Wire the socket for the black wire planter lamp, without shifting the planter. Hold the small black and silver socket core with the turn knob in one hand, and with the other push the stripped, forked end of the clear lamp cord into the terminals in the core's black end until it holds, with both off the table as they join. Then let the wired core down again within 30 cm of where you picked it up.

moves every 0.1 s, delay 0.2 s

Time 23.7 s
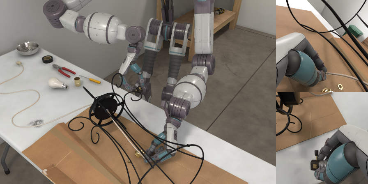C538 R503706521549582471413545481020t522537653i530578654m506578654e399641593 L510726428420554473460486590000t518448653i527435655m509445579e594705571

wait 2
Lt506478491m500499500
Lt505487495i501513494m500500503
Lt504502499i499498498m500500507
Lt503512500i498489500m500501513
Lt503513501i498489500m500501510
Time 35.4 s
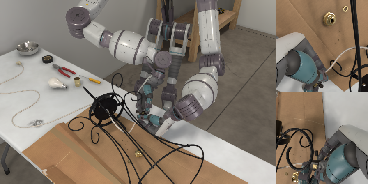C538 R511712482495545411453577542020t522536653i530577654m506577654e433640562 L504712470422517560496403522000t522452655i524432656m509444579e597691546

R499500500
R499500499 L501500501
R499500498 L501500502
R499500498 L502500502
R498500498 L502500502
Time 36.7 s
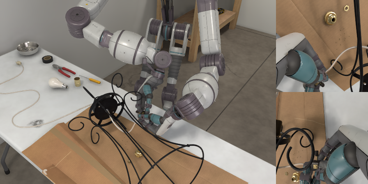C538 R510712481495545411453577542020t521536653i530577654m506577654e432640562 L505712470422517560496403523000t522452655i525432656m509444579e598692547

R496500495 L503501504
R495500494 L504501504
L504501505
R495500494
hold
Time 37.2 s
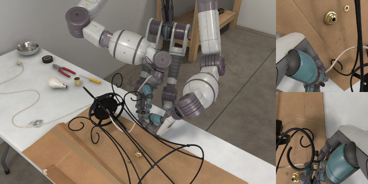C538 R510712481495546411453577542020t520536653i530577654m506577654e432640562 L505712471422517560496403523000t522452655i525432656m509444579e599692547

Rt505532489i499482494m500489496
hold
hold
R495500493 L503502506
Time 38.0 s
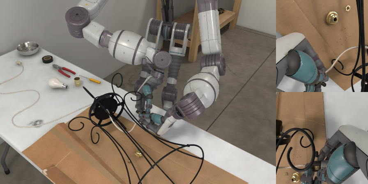C538 R510712481495546411453577542020t516538652i530576654m505579655e432640562 L506712471422517560496403523000t522452655i525432656m509444579e599692547

hold
hold
R495499492 L500503505
R496499493 L499503504
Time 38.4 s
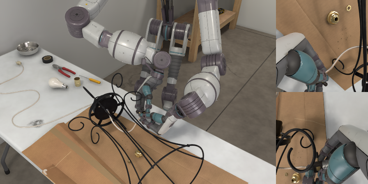C538 R510713481495546411453577543019t514539652i530576654m505581655e432640562 L507711471421517559496403523000t522452655i525432656m509444579e600693548

R497499494 L498503503
R499499495 L497503502
R500498496 L497502501
R500499498 L497502501
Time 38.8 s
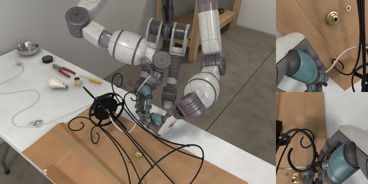C538 R510713481495546411453577543019t515539652i530576654m505581655e432640562 L506711471421517559496403523000t522452655i525432656m509444579e599692547

R500499498
Rt505530489i500482493m501488495
L499501502
hold
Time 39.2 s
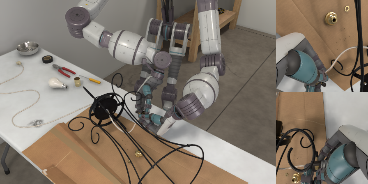C538 R510712481495546411453577543020t519538653i530577654m505579655e432640562 L505712470422517560496403522000t522452655i525432656m509444579e598692547

hold
R500499499t503530488 L499502501
hold
R501499500 L498502500
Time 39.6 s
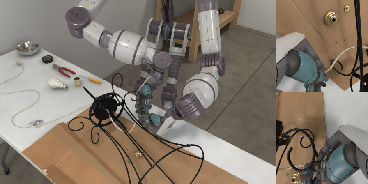C538 R510712481494546411453577543020t519538653i531577654m506579655e432640562 L505712470422517560496403522000t522452655i525432656m509444579e598692546

hold
R502499500 L498501500
Rt502530489
hold
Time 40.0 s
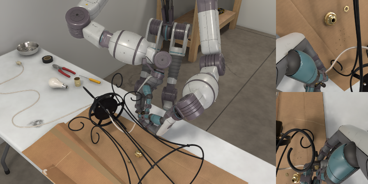C538 R510712481494546411453577543019t519538652i531577654m506579655e432640562 L505712470422517560496403522000t522452655i524432656m509444579e598692546

hold
L500500500
hold
Rt501530489
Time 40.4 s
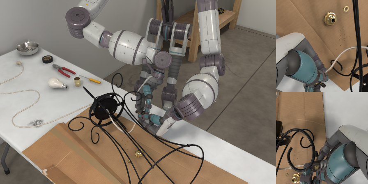C538 R510712481494546411453577543020t519538652i531577654m506579655e432640562 L505712470422517560496403522000t522452655i524432656m509444579e598692546

hold
hold
Lt502476491i504523491m500501502
Lt501494496i501503498m500501507
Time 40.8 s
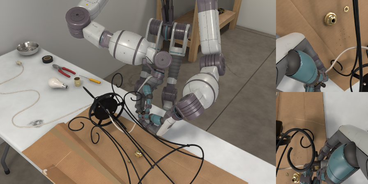C538 R510712481494546411453577543020t518538652i531577654m506580655e432640562 L505712470422517560496403522000t522452655i524432656m509444579e598691546

Lt500509498i499489499m500503510
Rt500530489 Lt499512498i497481500m500500508
Lt498517499i497483499m500500507
Rt503525491i499486495m501488495 Lt499511500i498492499m500499504
Rt505519494i499491497m500489496 Lt500504500i500500499
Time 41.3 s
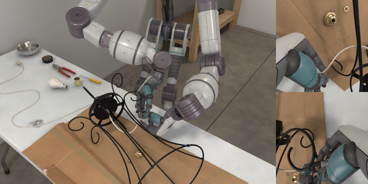C538 R510712481495545411453577542019t515539652i531575653m506580655e432640562 L505712470422517560496403522003t522458653i524424655m509446588e598692546

Rm500489496 Lm500500502
Rt506520495
hold
hold
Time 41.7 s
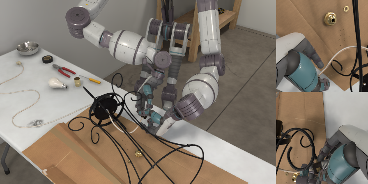C538 R510712481495545411453577542019t512539651i531575653m506581655e432640562 L505712470422517560496403522017t521468653i523416654m509445592e598691546

hold
L501500499
L502500497
Rt506521494 L506499493
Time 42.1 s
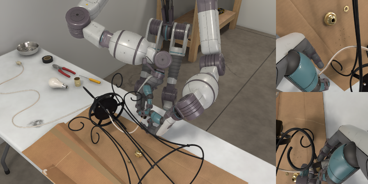C538 R510712481495545411453577542019t513538652i531575653m506581655e432640562 L505712470422517560496403522016t521467653i523416654m509446593e598691546

L510498490
R502502497503502499500 L515496487
R506505494506506497500 L519494487
R509506489509509495500 L526491486e520488489
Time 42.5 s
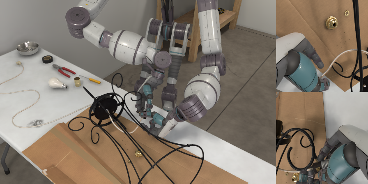C538 R510712481495546411453577542019t514538652i531575653m506581655e432640562 L508711467422517560496403522016t521467653i523416654m509446593e598690544

R511506485511510494500 L532490485e529484487
R510504481513510493500 L537488484e530483487
R510502480513511493500t507523492i499488496 L538488485e532481488
R508501479513510493500t507527491i499486495m501488496 L537487485e530481489
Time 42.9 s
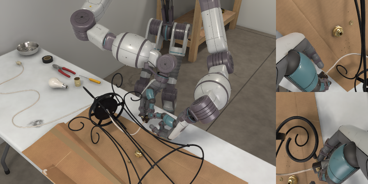C538 R514715476487560421466572560019t514538652i531575653m506581655e441642558 L520707460422517560496403522016t521467653i523416654m509446593e608684539

R508500479512510493500t508530489i499484494m501487495 L537487485e524483490
R507502480512509493500t507526491i499486495 L530490488e519486492
R506503481512509493500t507529490i499484494 L521493491e519485492
R504505484512508493500m500486495 L512496495e515488494
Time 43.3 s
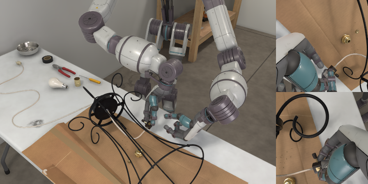C538 R516717469484573433481564574018t514539652i531575653m506581655e450643555 L533703455422517560496403522016t521467653i523416654m509446593e617679536

R503508487512507493500e524496491
R502509492509506494500e518493492
R501507495506504496500e511492494
R501504499t508529490i498484494e505495497
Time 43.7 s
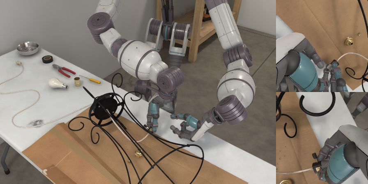C538 R518720464485585449496551586018t514539652i531575653m506581656e461642551 L538702453422517560496403522016t521467653i523416654m509446593e623674533

Rt507522493i498489496m500489496
Rt507520494i499490497
R499500500m501490496
hold
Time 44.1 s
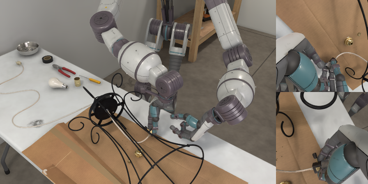C538 R518722463486587452499548588019t515539652i530576654m505580656e464640549 L538701453422517560496403522016t521467653i523416654m509446593e622674533

hold
hold
R500501500
R500502499t503520494i499488496
R500504499
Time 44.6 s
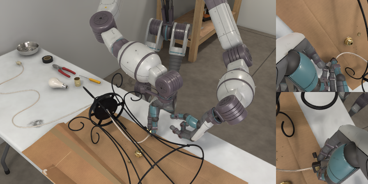C538 R518722463486587452499548588019t517539652i531576654m506580655e463640549 L538701453422517560496403522016t521467653i523416654m509446593e622674533

R500504500
R500505500
R500504500
R500504500501500499500
